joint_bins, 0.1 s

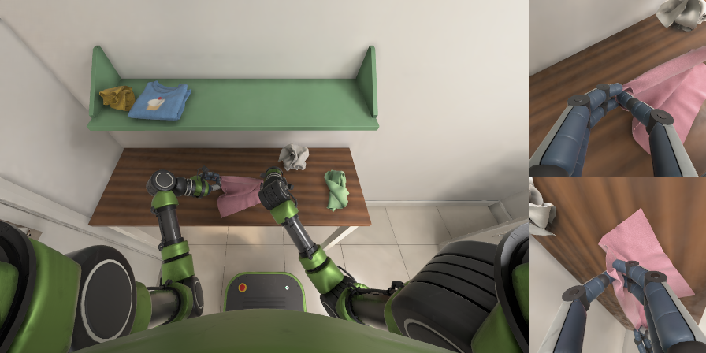R joints -34 -4 115 -36 -61 -121, 513 -3 892, 37 20 -91, -91 29 -30, 0, tips 0 -7 146, 12 2 147, -12 3 148. L joints 19 -4 113 54 -106 33, 526 206 905, 69 -31 -66, -54 -82 -18, 0, tips 0 7 146, 12 -2 147, -12 -4 147. Torso joints 623. Base. Camera 101 1 1614, 52 0 -85, 0 -100 0

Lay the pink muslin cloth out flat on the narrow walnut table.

130 132 123 130 128 125 0 128 128 128 128 128 128 128 128 128 127 131 124 126 127 128 0 128 128 128 128 128 128 128 128 128 128 128 128 128
